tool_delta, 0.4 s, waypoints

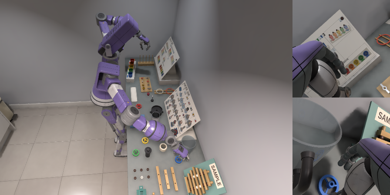R 286 1147 542, 0 100 0, 91 0 -42, 58, tips 15 10 124, 24 83 125, 6 84 125, -10 40 66. L 21 877 1502, 0 100 0, -100 0 8, 26, tips 15 -26 124, 23 -68 125, 6 -67 125, -10 -40 66. Base. Camera 2070, 3 72 69, 100 -4 0

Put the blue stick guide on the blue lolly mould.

R501500545499501500501t500500500i500500500r500500501 L500500500500500500501t499500500i500500500m500500500r500500500 B500500500
